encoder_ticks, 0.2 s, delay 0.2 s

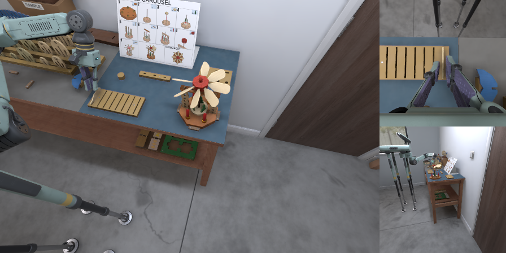R joints -47 103 79 115 49 103 107, 539 -90 925, -44 0 -90, 0 100 0, 14. Torso joints 608. Base. Camera 89 -627 1541, 50 12 -86, 24 -97 0
1511,3215,2951,3356,2611,3215,3262,14,608,0,0,2048

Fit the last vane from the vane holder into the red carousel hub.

1512,3194,2976,3367,2640,3200,3264,14,608,0,0,2048
